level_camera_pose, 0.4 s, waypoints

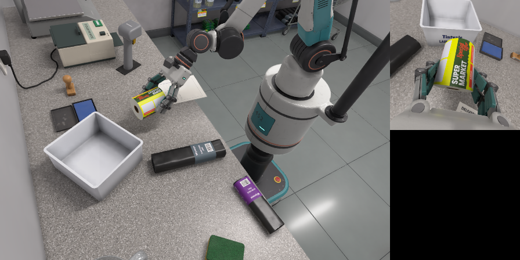R -70 633 642, -54 71 -45, -65 0 76, 79. Camera 732, 9 77 64, 99 -12 0
R482658410446571455435500576079

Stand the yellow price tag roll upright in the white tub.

R478648404446570454419470550067
